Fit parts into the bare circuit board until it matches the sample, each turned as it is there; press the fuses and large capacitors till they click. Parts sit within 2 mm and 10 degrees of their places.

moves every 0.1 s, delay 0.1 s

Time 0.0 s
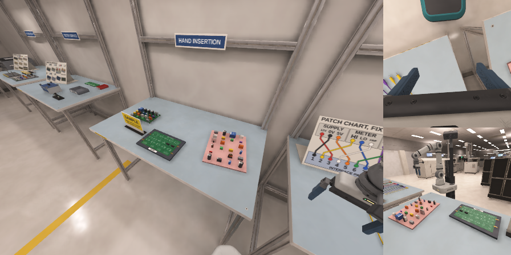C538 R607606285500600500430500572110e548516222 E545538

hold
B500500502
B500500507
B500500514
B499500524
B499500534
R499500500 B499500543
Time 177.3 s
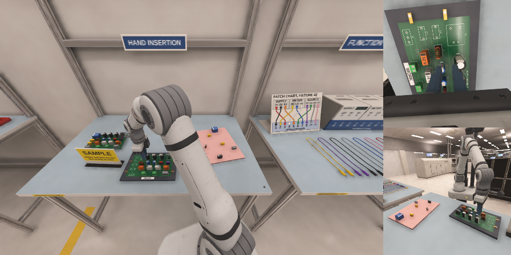C538 R435644372500600500501500600022e486535314 E483538

R546498530500498500500
R546500530
R545500530501498500500
R545499530500497499500
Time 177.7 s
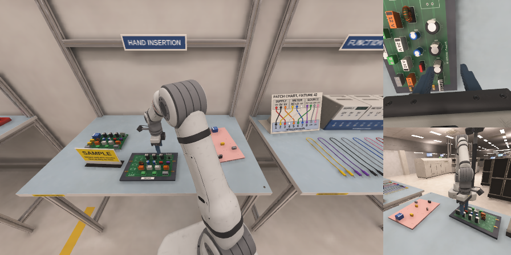C538 R457643386499600500498500600049e497533320 E483538

R546499531500497499500
R546500531501497500500
R546501530501497500500
R545500530500497499500
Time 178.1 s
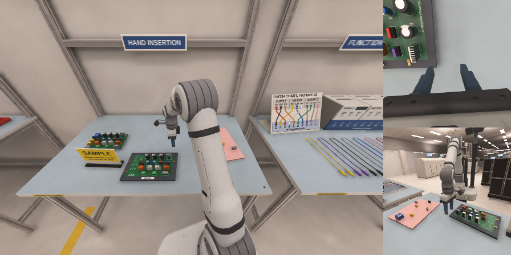C538 R475643398499600500493500600049e503534325 E483538

R545500530500497499500
R545500530500497500500
R546500530500497500500
R546500530501497499500
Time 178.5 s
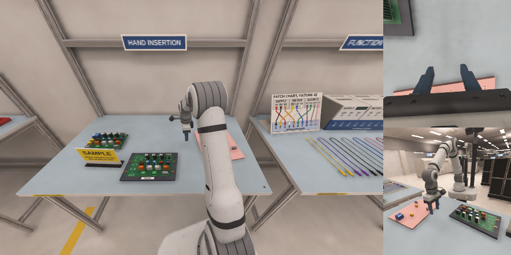C538 R494643411499600500489500599049e511538332 E483538

R545500530501497499500
R545500530500497500500
R546500530500497500500
R546500530500497499500
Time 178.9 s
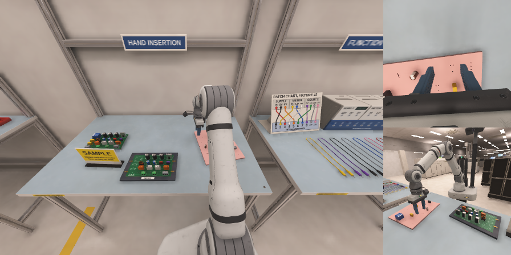C538 R514643424499600500484500599049e520543340 E483538

R545500530
R545501530501498500500
R543502528
R540503526
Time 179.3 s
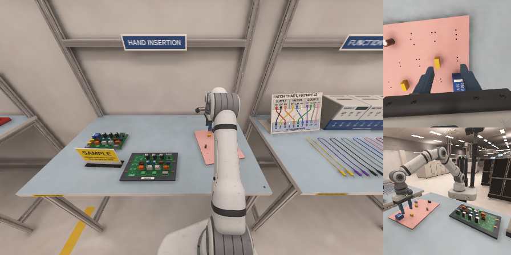C538 R534643437499600500481500598049e529552349 E483538

R532506521
R524509516
R514510509500499499500
R505510503
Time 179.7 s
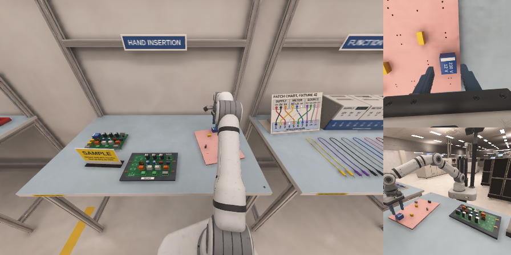C538 R547646446500600500480500598049e536565357 E483538

R500507500
hold
hold
hold
R499505499
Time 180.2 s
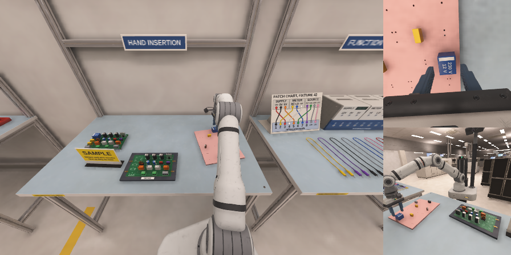C538 R547648446500600500480500598049e536565357 E483538

R498511499
R499514500
R500513500
R500510500
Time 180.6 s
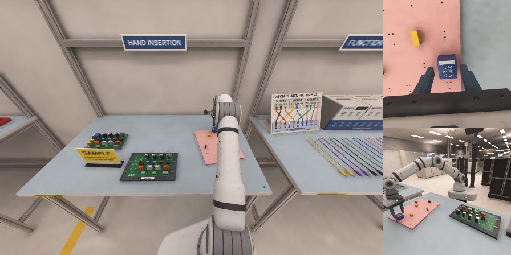C538 R547652446500600500480500598049e536566358 E483538

R500507500
hold
hold
R500499500500501500460
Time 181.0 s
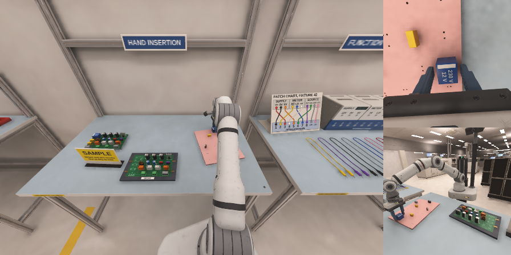C538 R547655446500600500480500598049e536568359 E483538

R500500500500501500460
R500500500500500500460
R500499499500500500462
hold
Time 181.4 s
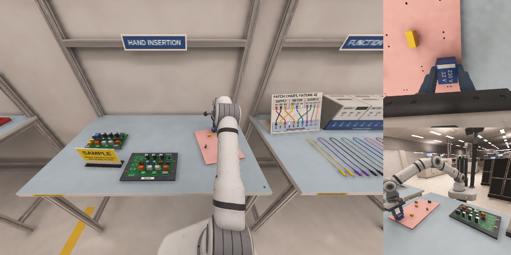C538 R547655446500600500481500598035e536568359 E483538

R500499500
hold
hold
R500494500
R499487499
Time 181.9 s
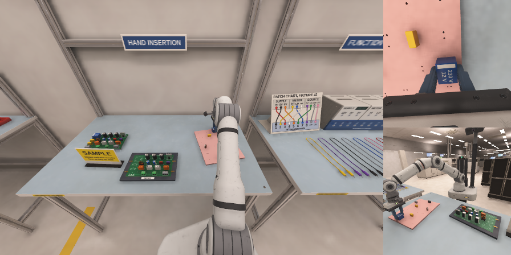C538 R547655446500600500481500598035e536568359 E483538

R495474497
R489463494
R475464487
R463473479
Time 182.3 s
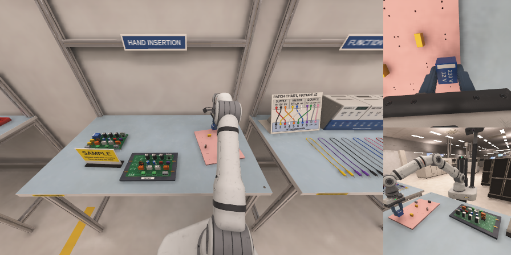C538 R544645445500600500481500598035e535562356 E483538

R455484475
R453492474500501501500
R452497474500502501500
R452498474500503500500
